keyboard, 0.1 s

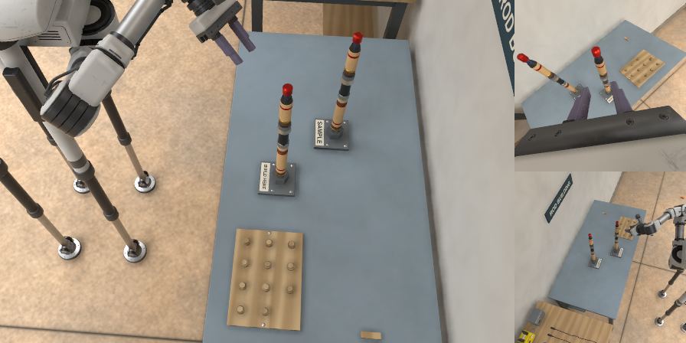R -31 808 765, 60 68 -42, -58 1 -81, 38. Base. Camera 1267, 0 87 49, 100 0 0

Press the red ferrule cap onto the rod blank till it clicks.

esc
